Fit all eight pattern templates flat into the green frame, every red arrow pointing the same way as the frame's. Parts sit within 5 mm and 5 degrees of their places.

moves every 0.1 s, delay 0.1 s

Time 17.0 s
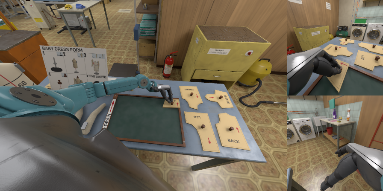C550 R598619228553575540555506416096t515488623i521606624m504606625e528607169 L542630347545576453428501431000t515458625i521447626m504449625e437586323 E538550

L500498500t500502500i500497500m500495500
L500497500t500514500i500489500m500489500
L500495500t501518501i500485501m500476503
L500493500t500519500i500483500m500483500
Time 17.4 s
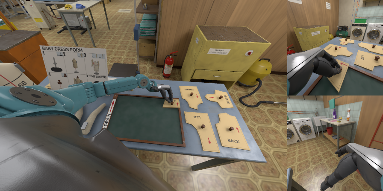C550 R598619228553575540555506416096t515488623i521606624m504606625e528607169 L541630347545576453428501431000t515460624i521444625m504446625e436585323 E538550

L500490501m500489500
L500488501
L500487500
L500489500
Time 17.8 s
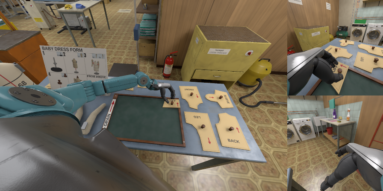C550 R598619228553575540555506416096t515488623i521606624m504606625e528607169 L541626347545576453428500431035t515478624i522428625m504428626e436584324 E538550

L500493500
hold
hold
L501501500499499499500
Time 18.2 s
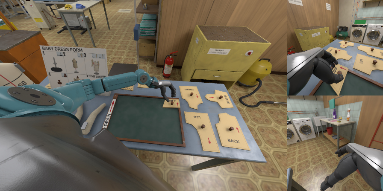C550 R598619228553575540555506416096t515488623i521606624m504606625e528607169 L541623347545576453428501431036t515479624i522427625m504428626e435583325 E538550

L501500499497495497500
L501499498495489494500
L502499498494484493500
L504500496495481494500
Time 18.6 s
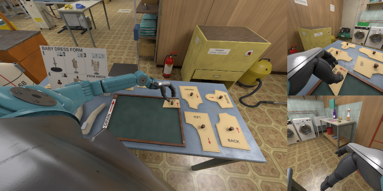C550 R598619228553575540555506416096t515488623i521606624m504606625e528607169 L542623347552572454434501425036t515479624i522427625m504428626e433584323 E538550

L505502494497479496500
L504504495499477499500
L502506498500479500500
L501509499500484500500
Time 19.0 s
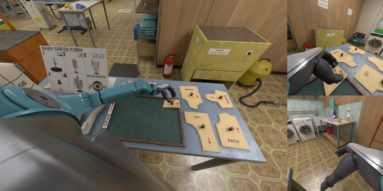C550 R598619228553575540555506416096t515488623i521606624m504606625e528607169 L544623345568566470460500409036t515479624i522427625m504428626e433595312 E538550

L500509499500491500500
L500506500
L500503500
hold
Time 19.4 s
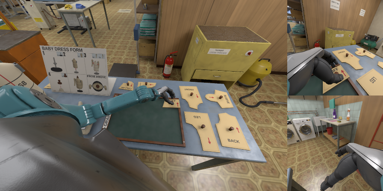C550 R598619228553575540555506416096t515488623i521606624m504606625e528607169 L545626346572566481474500403036t515479624i522427625m504428626e436602304 E538550

hold
L500506500501500500500t500495500i500504500m500506500
L501512500
L501515500t500495500i500504500
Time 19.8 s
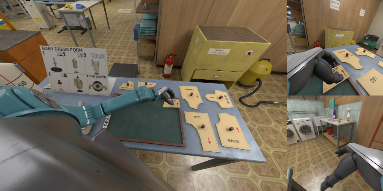C550 R598619228553575540555506416096t515488623i521606624m504606625e528607169 L545627346572566481474500403035t515478624i522428625m504429626e436602303 E538550

L500514500t500496500i500504500m500506499
L500510500t500496500i500504500m500506499
L500505500i500504500m500505500
Lt500496500i500504500m500504500
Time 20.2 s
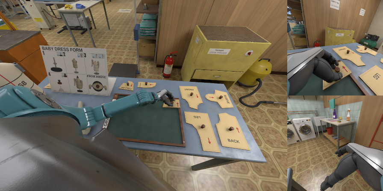C550 R598619228553575540555506416096t515488623i521606624m504606625e528607169 L545633346572566481474501403022t515472624i521433625m504437625e437603302 E538550

L499500500t500496500i500504500m500504500
Lt500496500i500504500m500505500
L500501500t500496500i500504500m500505500
Lt500501500i500504500m500499500
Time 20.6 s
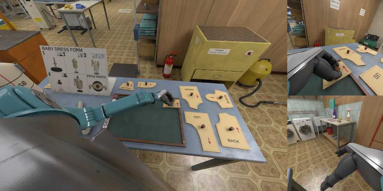C550 R598619228553575540555506416096t515488623i521606624m504606625e528607169 L545633346572566481474501403014t515468624i521438625m504442625e437603302 E538550

Li500505500m500499500
Lt500496499i499501500m500501500
L500500500t500492498i499502499m500503500
L500499500
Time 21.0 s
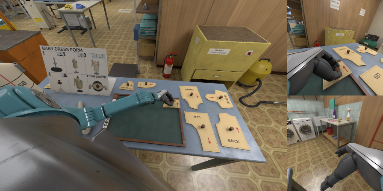C550 R598619228553575540555506416096t515488623i521606624m504606625e528607169 L545633346572566481474501403012t515469624i521440626m504443625e437603302 E538550

L500497500i500503499
L501493500t500494499m500503499
L501489500t500496499i500503499
L500487500
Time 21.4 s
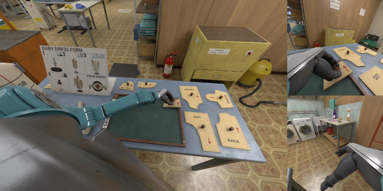C550 R598619228553575540555506416096t515488623i521606624m504606625e528607169 L545631346572566481474501403011t515467624i521440626m504443626e436603302 E538550

L500486500m500502499
L500488500i500502499
L500492500
hold
